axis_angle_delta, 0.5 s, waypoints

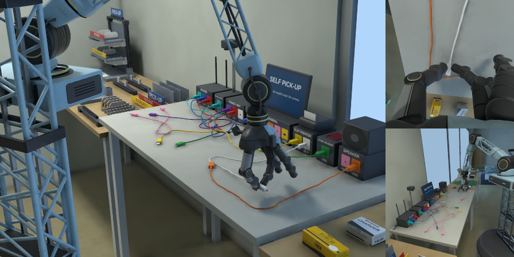R 309 -573 52, -2 -6 -100, 94 -34 0, 7, tips 0 -17 175, 30 105 171, 0 13 177, -30 108 170. Base. Camera -932 -1194 705, 78 53 -33, 55 -83 -4

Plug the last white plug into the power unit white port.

position: 0.0 0.0 2.7; gripper: 0.0; thumb: 0.0 1.5 -0.7; index: 0.0 -0.6 0.4; middle: 0.0 -2.3 -1.1; ring: 0.0 -0.8 0.5
base: 0.0 0.0 0.0
